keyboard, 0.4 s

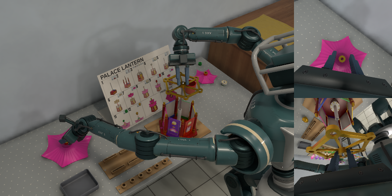R 166 882 1048, 7 73 -68, 100 -1 9, 25. L -346 1108 929, -61 74 27, 41 1 91, 41. Base. Camera 1175, 1 68 73, 100 -2 0

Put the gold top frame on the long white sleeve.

R> f71 s1 x24
